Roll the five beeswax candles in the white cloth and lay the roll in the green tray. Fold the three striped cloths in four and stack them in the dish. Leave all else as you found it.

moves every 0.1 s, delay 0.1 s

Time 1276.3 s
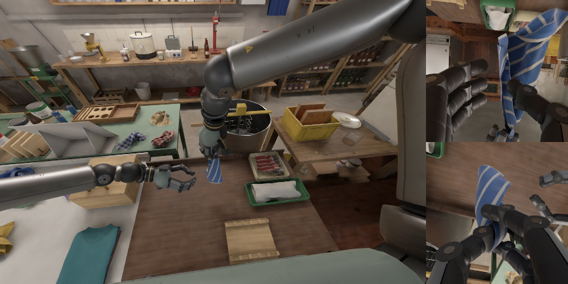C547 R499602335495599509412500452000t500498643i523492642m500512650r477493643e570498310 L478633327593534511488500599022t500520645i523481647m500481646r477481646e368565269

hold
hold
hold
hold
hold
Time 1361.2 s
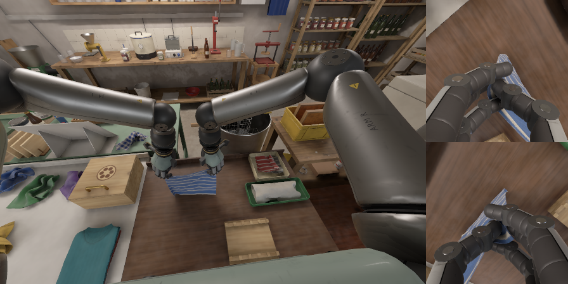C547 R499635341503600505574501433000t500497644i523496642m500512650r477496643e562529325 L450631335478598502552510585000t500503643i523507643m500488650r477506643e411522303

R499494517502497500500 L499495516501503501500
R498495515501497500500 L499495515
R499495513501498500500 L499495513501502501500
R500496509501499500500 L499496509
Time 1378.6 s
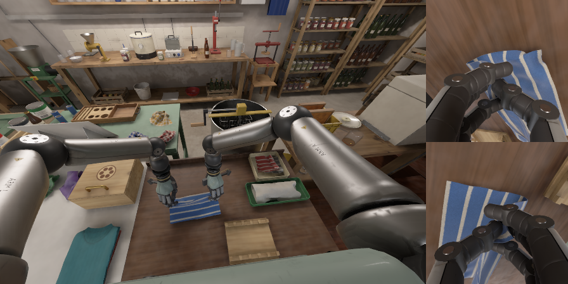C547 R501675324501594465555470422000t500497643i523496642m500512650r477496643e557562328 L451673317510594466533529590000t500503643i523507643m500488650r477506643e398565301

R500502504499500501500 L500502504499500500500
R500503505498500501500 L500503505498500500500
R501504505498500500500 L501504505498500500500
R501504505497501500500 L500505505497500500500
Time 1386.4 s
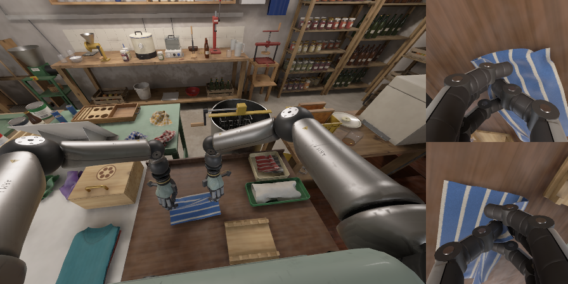C547 R501675324501594465555470422000t500497643i523496642m500512650r477496643e557563327 L451674315510594467533529590000t500503643i523507643m500488650r477506643e398566300

R500502505498500500500 L500503506497500500500
R500502505498500500500 L500502505498500500500
R500501503 L500501503499500500500
R500500501499500500500 L500501502499500500500
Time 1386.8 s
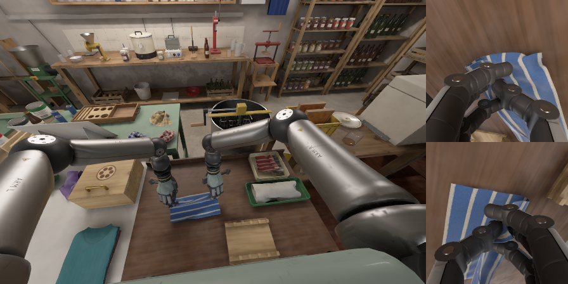C547 R501676326501592461555467423000t500497643i523496642m500512650r477496643e555564327 L451675318510592463533532589000t500503643i523507643m500488650r477506643e401567302

R501500500
hold
hold
hold
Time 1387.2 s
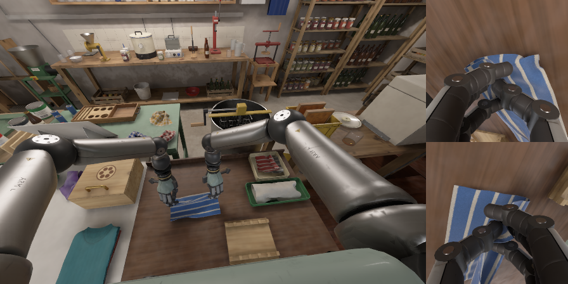C547 R501676327501592460555467424000t500497643i523496642m500512650r477496643e554565327 L451676318510592462533533588000t500503643i523507643m500488650r477506643e401567302

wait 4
R501500499 L501500499499500500500
R501501500499500500500 L501501500
R500503501498500500500 L500503501498500500500
R500504502497501500500 L500504501497500499500
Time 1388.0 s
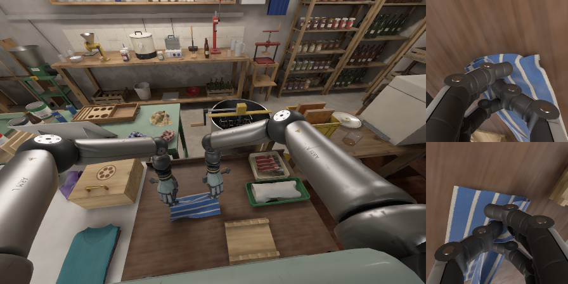C547 R501677327501591460555466424000t500497643i523496642m500512650r477496643e553566327 L451676319510592461533534588000t500503643i523507643m500488650r477506643e403568303

R501505502497501500500 L500505501497500499500
R501505502497500500500 L501505502497500500500
R501506502497500500500 L500506502496500500500
R501506502496501500500 L500507501496500500500
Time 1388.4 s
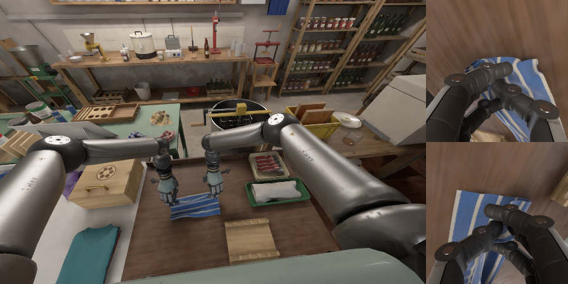C547 R501679328501589455555462425000t500498643i523496642m500512650r477496643e549568326 L451679320511589456534538586000t500503643i523507643m500488650r477506643e407570305

R500506502496500500500 L500507500496500500500
R500506501496500500500 L501506501496501499500
R500505500497500500500 L500505501497500500500
R501504501498500499500 L500504500497500500500
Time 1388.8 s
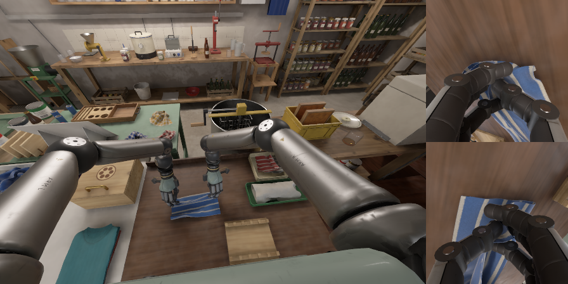C547 R501682329501586449554457428000t500498643i523496642m500512650r477496643e544572324 L451682321512586451535543583000t500503643i523507643m500488650r477506643e413573306

R501503500498500499500 L501503499
R501501499498500500500 L501502499499500500500
L500501499499500500500
hold
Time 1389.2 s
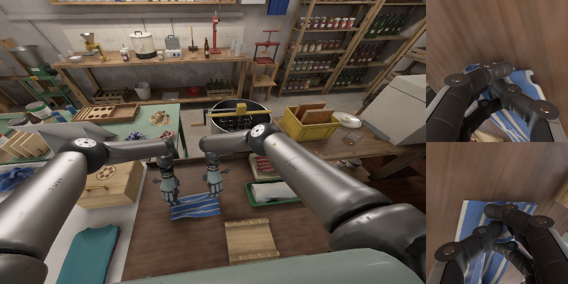C547 R501684330501585447554455429000t500498643i523496642m500512650r477496643e540574323 L451683321512585448534545582000t500503643i523507643m500488650r477506643e416575307

hold
hold
hold
L500499500
R501500498 L500499501
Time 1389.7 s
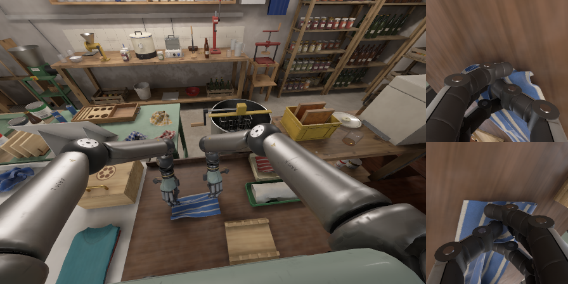C547 R501684329501585447554455429000t500498643i523496642m500512650r477496643e540574323 L451684321512585448535546582000t500503643i523507643m500488650r477506643e417575307

L500499502
L500499502
L500499502
hold
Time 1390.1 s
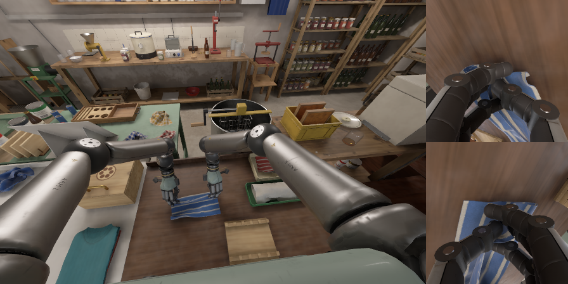C547 R501684329501585447554455429000t500498643i523496642m500512650r477496643e540574323 L451684322512585448535546582000t500503643i523507643m500488650r477506643e418575307

L501499500
hold
hold
hold
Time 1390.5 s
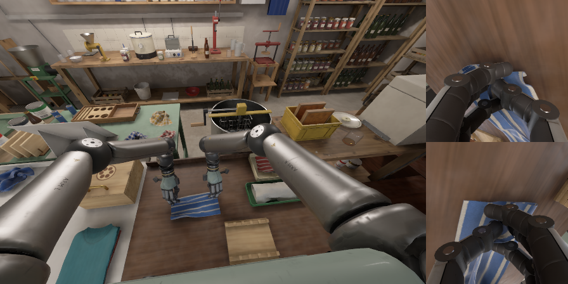C547 R501684329501585447554455429000t500498643i523496642m500512650r477496643e540574323 L451684323512585448535546582000t500503643i523507643m500488650r477506643e418575307

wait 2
Rt500510495i500502501m500483493r500502501 Lt500492495i500498501m500515493r500497501
Rt500498499i500511503m500493495r500511503 Lt500503499i500488503m500506495r500488503
Rt500485501i500516503m500504497r500516503 Lt500515501i500479503m500495497r500481503
Rt500481502i500521503m500508497r500521503 Lt500519502i500476503m500492497r500477503
Rt500480502i500517502m500509498r500516502 Lt500520503i500481502m500491498r500480502
Rt500488501m500507499r500511501 Lt500512501m500494499
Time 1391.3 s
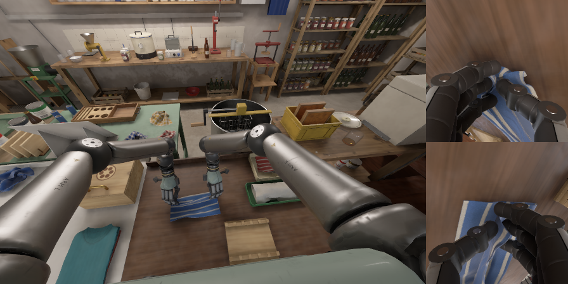C547 R501684329501585447554455429013t500486644i523512646m500516647r477512646e540574323 L451684323512585448535546582013t500515644i523488646m500484647r477488646e418575307

Rt500495501m500502500 Lt500505501r500495501
Rt500499500 Lt500501500
Lt500499500
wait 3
R501499500t500498500i500502500m500502500r500502500 L500498500501500501500t500502500i500498500m500498501r500498500
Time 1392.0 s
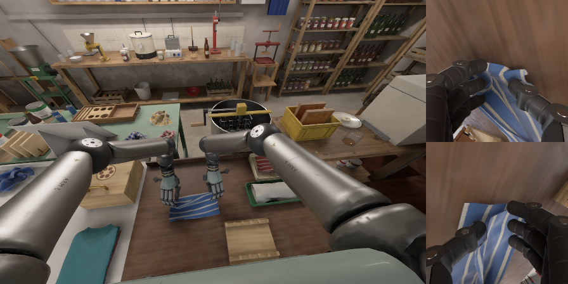C547 R501684329501585447554455429024t500478645i523520647m500520647r477520647e540574323 L451684323512585448535546582025t500522645i523480647m500480646r477480647e418575307

R501499502501500500500 L500498502
R500498503502499501500 L500498503501499500500
R500497505503499501500 L500498505502499500500
R501497507503500500500 L499497507503500501500
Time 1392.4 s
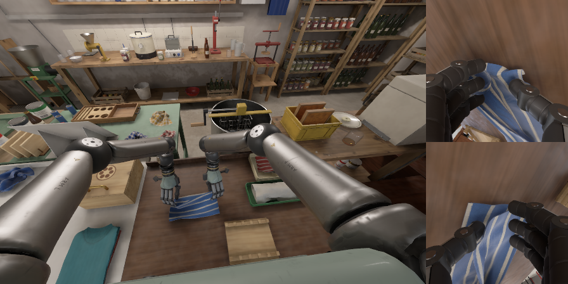C547 R500684331501586448555456429028t500477645i523522647m500521647r477522647e540573323 L450683324512585449534545583028t500524645i523478647m500478647r477478647e418574308

R500497507503500500500 L500497507504500501500
R500497507504500501500 L500497507504500500500
R500496507505500501500 L499496508505500500500
R500494507505500501500 L499494507505500501500
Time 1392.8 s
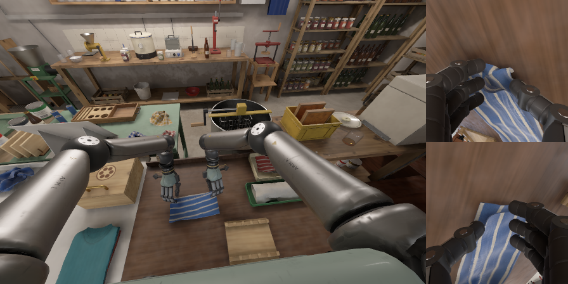C547 R500683335501588453555461426028t500476645i523522647m500522647r477522647e542571324 L450682328511588454534540585028t500524645i523478647m500478647r477478647e417572307

R500493506505500500500 L499493506505500501500
R500492504505501500500 L500492505505500501500
R500491502505500501500 L500491504505500501500
R501490502505500501500 L500490503505500500500
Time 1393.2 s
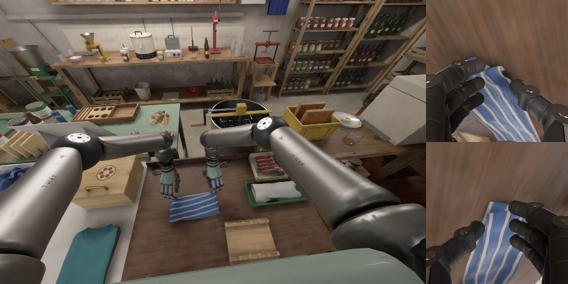C547 R500680338500592460555467423028t500476645i523522647m500522647r477522647e546567325 L449680332509592461533534588028t500524645i523478647m500478647r477478647e413569307

R501489502505500501500 L500489503506500500500
R500489500506500501500 L500489501506500501500
R500489500506500501500 L500489500506500501500
R501490499506500501500 L501489500506500501500
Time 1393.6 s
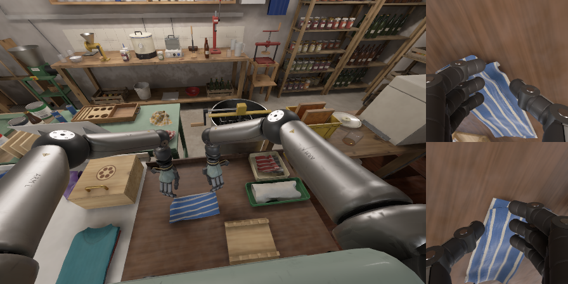C547 R500676339499595468556474421028t500476645i523522647m500522647r477522647e553563327 L449675333509595469533527591028t500524645i523478647m500478647r477478647e406565305

R500489499507500501500 L501489499507500501500
R501488498507500501500 L501489498507500501500
R501489497506500501500 L500489498507500500500
R500490499506500501500 L501490499506500500500
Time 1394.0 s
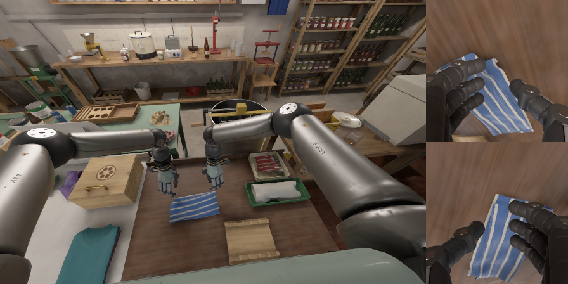C547 R500671339497597478556483419028t500476645i523522647m500522647r477522647e559558328 L449671333507598479532518593028t500524645i523478647m500478647r477478647e400562302

R500492499505500500500 L501491499505500500500
R501494499504500500500 L501493499504500501500
R501495499503500500500 L500495499503500501500
R501497499
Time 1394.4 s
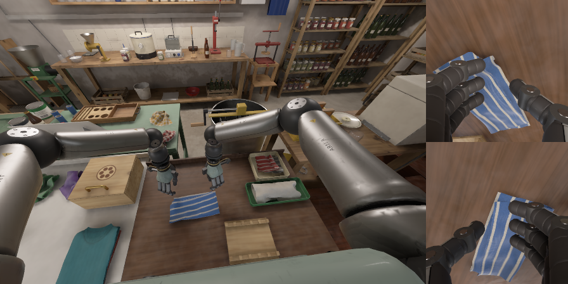C547 R500668340497599485556490418028t500476645i523522647m500522647r477522647e561556328 L449668334506599486532511594028t500524645i523478647m500478647r477478647e397560301

hold
hold
R500499498500503500500t500498500i500502500m500502500r500502500 L500498499t500501500i500499500m500499500r500499500
R498499496501506500500t500495500i500505500m500505500r500505500 L499497498501499500500t500505500i500495500m500495500r500495500
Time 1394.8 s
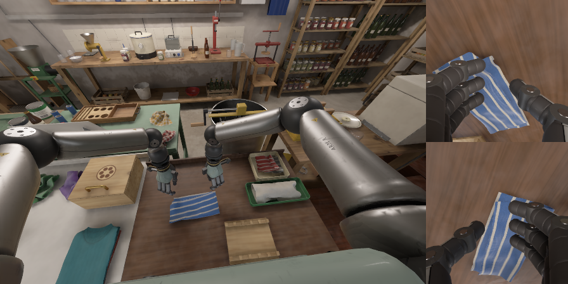C547 R500668340497599486555490417028t500476645i523522647m500522647r477522647e561556328 L449668334506599487532510594028t500524645i523478647m500478647r477478647e397559301

R497499495501509500500t500492500i500508500m500509500r500508500 L497495498t500506500i500494500m500494500r500494500
R496499494501511499500t500489500i500511500m500511500r500511500 L496494497501499501500
R495499493502514498500t500488500i500512500m500512500r500512500 L495493497502498501500
R494499492502516498500t500487500i500512500m500512500r500512500 L494493498502498501500
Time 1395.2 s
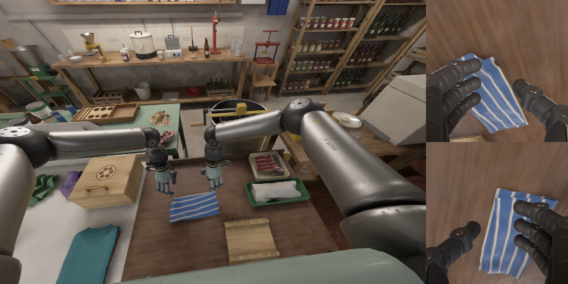C547 R498668338496599488542491410045t500468645i523531647m500531647r477531647e562557328 L448666333506599489531509595039t500529645i523473647m500473647r477472647e394558299

R494499492502517499500t500489500i500511500m500511500r500511500 L494493498502498502500e497493498
R494500492502516499500t500492500i500507500r500507500 L494492498502498502500
R495499493502516498500 L494492498502498501500
R494499492502517498500 L494492498502498501500
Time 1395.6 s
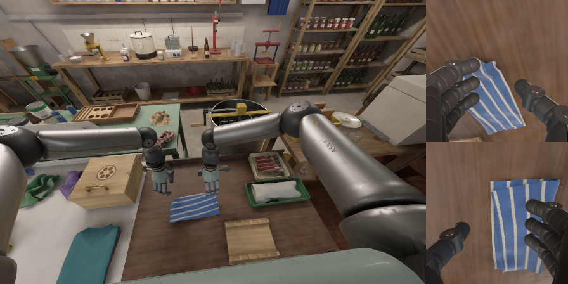C547 R495668335496600492518493402068t500457645i523542647m500542647r477542647e561560328 L444663333504600492528507596040t500530645i523472647m500472647r477472647e391556297

R493499492502517499500 L494492497502498501500
R494499492502517499500 L494492497502498501500
R495499492502516498500e491502500 L495493497502498501500
R494499492502516498500 L495493498502498501500
